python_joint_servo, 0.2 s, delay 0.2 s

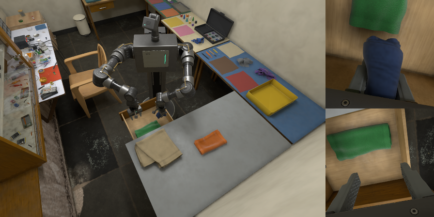R joints 101 23 -113 100 -70 7 -41, 526 -183 912, 0 0 -100, 45 -89 0, 66. L joints 78 0 -116 95 -65 -14 -59, 409 27 740, -1 0 -100, -89 -45 0, 30. Torso joints 735. Base. Camera 1220 -4 2038, -56 3 -83, 5 100 1
right.servo_j([1.757, 0.401, -1.979, 1.739, -1.215, 0.116, -0.714])
right.gripper.move(0.066)
left.servo_j([1.360, 0.007, -2.027, 1.655, -1.134, -0.241, -1.036])
left.gripper.move(0.030)
torso.move(0.735)
base.move(0.000, 0.000, 0.000)

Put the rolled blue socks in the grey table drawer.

right.servo_j([1.756, 0.401, -1.979, 1.738, -1.215, 0.116, -0.714])
left.servo_j([1.238, -0.013, -2.097, 1.485, -1.025, -0.287, -1.172])
